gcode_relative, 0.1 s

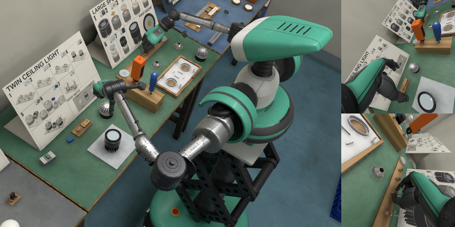R 625 -201 31, 31 8 -95, -3 100 7, 7, tips 15 32 124, 15 63 125, 6 44 74, -10 40 66, -21 39 60. L 447 322 222, 1 0 -100, -81 58 -1, 83, tips 15 2 125, 24 -95 125, 7 -96 125, -10 -41 66, -21 -39 59. Base. Camera -141 1099 1384, 25 -59 -77, -80 -57 18

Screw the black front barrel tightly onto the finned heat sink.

T1 G91 G1 X-0.1 Y-0.3 Z8.0 A0.0 B0.0 C0.0 S6.6
T2 G91 G1 X0.0 Y0.0 Z0.0 A0.0 B0.0 C0.0 S82.6
